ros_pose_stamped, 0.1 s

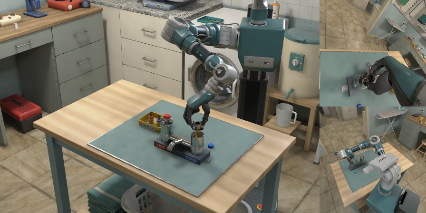R 595 -179 168, -1 1 -100, 37 -93 -1, 26, tips 15 25 124, 23 66 125, 7 66 126, -10 43 56, -22 41 51. Base. Camera 2014 59 1001, -85 -23 -47, -26 97 -1
pose: {position: {x: 0.5949, y: -0.1794, z: 0.1677}, orientation: {x: -0.982, y: -0.190, z: 0.002, w: 0.003}}
gripper: {position: 0.0256}
thumb: {thumb_x: 0.0148, thumb_y: 0.0253, thumb_z: 0.1241}
index: {index_x: 0.0231, index_y: 0.0659, index_z: 0.1255}
middle: {middle_x: 0.0065, middle_y: 0.0661, middle_z: 0.1257}
ring: {ring_x: -0.0103, ring_y: 0.0427, ring_z: 0.0563}
little: {little_x: -0.0219, little_y: 0.0415, little_z: 0.0511}
base: {forward: 0.0000, left: 0.0000, turn_left: 0.000}

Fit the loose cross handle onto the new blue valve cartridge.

pose: {position: {x: 0.5944, y: -0.1770, z: 0.1661}, orientation: {x: -0.982, y: -0.191, z: 0.003, w: 0.003}}
gripper: {position: 0.0109}
thumb: {thumb_x: 0.0161, thumb_y: 0.0419, thumb_z: 0.1199}
index: {index_x: 0.0225, index_y: 0.0574, index_z: 0.1233}
middle: {middle_x: 0.0058, middle_y: 0.0586, middle_z: 0.1234}
ring: {ring_x: -0.0106, ring_y: 0.0423, ring_z: 0.0559}
little: {little_x: -0.0214, little_y: 0.0413, little_z: 0.0515}
base: {forward: -0.0001, left: 0.0000, turn_left: 0.000}
